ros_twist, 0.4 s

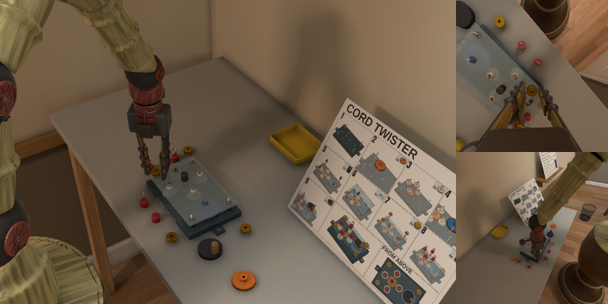R 436 314 69, 1 0 -100, -78 62 0, 29. Base. Camera 42 -740 1034, 38 67 -64, 87 -50 -1

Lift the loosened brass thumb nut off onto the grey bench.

twist: {linear: {x: -0.002, y: 0.000, z: 0.000}, angular: {x: 0.00, y: 0.00, z: 0.00}}
gripper: {position: 0.000}
cmd_vel: {linear: {x: 0.000, y: 0.000}, angular: {z: 0.000}}
